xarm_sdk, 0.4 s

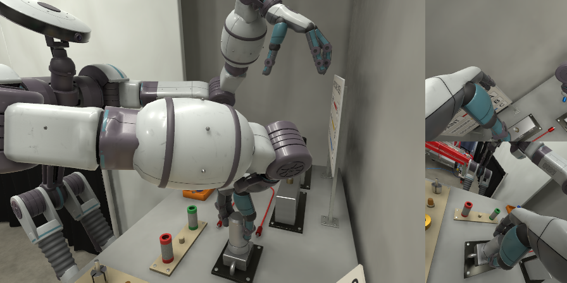R 747 -31 970, 1 2 -100, -87 49 0, 48, tips 20 24 153, 30 92 154, 5 92 155. L 820 204 1332, 0 0 -100, -100 0 0, 119, tips 22 14 152, 30 -130 154, 6 -130 154. Base. Camera 940 -489 1334, -46 84 -29, 88 47 -4
right.set_servo_cartesian([746.7, -31.4, 969.8, 179.8, 1.2, -119.0])
right.set_gripper_position(339)
right.move_thumb(20.4, 23.9, 153.4)
right.move_index(29.9, 91.5, 154.4)
right.move_middle(5.4, 92.1, 154.8)
left.set_servo_cartesian([819.9, 204.0, 1332.4, 179.9, 0.2, -90.1])
left.set_gripper_position(850)
left.move_thumb(21.5, 13.6, 151.9)
left.move_index(29.9, -129.6, 153.6)
left.move_middle(5.8, -130.2, 154.5)
base.move(0.0, 0.0, 0.0)

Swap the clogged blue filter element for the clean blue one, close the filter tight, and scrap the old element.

right.set_servo_cartesian([748.6, -31.2, 969.7, 180.4, 0.2, -65.3])
right.set_gripper_position(342)
right.move_thumb(20.6, 23.6, 153.4)
right.move_index(29.9, 91.3, 154.5)
right.move_middle(5.4, 91.8, 154.8)
left.set_servo_cartesian([818.7, 204.0, 1333.1, 179.9, 0.2, -90.1])
left.move_middle(5.8, -130.1, 154.5)
base.move(-0.1, -0.1, 0.0)
